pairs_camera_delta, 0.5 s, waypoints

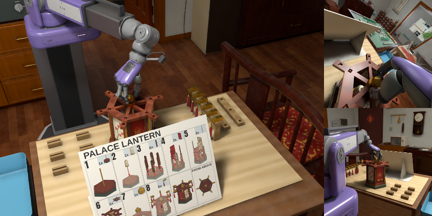R -115 -39 1253, 0 77 64, -68 47 -56, 34, tips 15 22 123, 23 70 123, 6 72 123, -8 28 66, -17 31 57. Base. Camera 1803, -1 -77 -64

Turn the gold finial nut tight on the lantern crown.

position x=+0 y=-1 z=+1 rotation rx=-0.3 ry=-49.5 rz=-41.5 grip=+1 thumb thumb_x=+0 thumb_y=+1 thumb_z=-1 index index_x=+0 index_y=+1 index_z=+0 middle middle_x=+0 middle_y=+0 middle_z=+0 ring ring_x=-1 ring_y=+3 ring_z=+12 little little_x=+0 little_y=+1 little_z=+11 | base forward=+0 left=+0 turn_left=+0.0
